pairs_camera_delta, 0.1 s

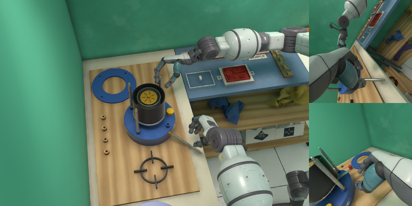R 38 -96 1476, -43 89 15, -83 -45 34, 29, tips 22 33 153, 30 82 155, 6 83 154. L 171 140 1318, -38 49 78, 4 85 -52, 36, tips 21 -29 153, 30 -86 155, 5 -86 154. Base. Camera 2049, -1 -59 -81

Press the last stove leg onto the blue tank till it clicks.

R: thumb thumb_x=+0 thumb_y=+0 thumb_z=+0 index index_x=+0 index_y=+0 index_z=+0 middle middle_x=+0 middle_y=+0 middle_z=+0 | L: position x=+2 y=+6 z=+6 rotation rx=-2.9 ry=+0.0 rz=+9.3 grip=-1 thumb thumb_x=+0 thumb_y=+0 thumb_z=+0 middle middle_x=+0 middle_y=+1 middle_z=+0 | base forward=+0 left=+0 turn_left=+0.0
